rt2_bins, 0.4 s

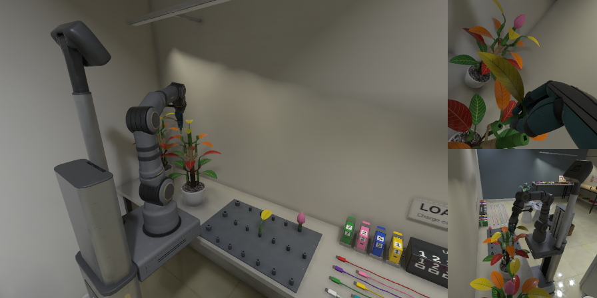R 382 229 463, 0 0 -100, 72 70 0, 4, tips 12 30 105, 20 47 105, 5 48 105. Base. Camera -322 -626 715, 74 59 -34, 62 -78 -2

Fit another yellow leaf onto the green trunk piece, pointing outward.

0 128 127 116 128 128 127 255 128 128 128 128 128 128 128 128 128 128 128 128
